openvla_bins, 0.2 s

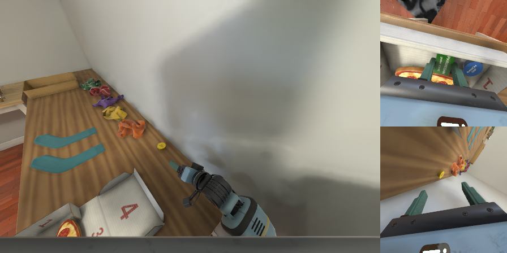R -42 175 556, -59 -11 80, -69 -43 -58, 85. L -487 453 383, 8 69 72, -67 -50 56, 40. Base. Head 0 41. Camera 637, 0 -75 -66

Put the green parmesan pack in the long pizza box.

128 128 128 128 128 128 197 129 139 138 128 128 128 87 128 128 128 128 128
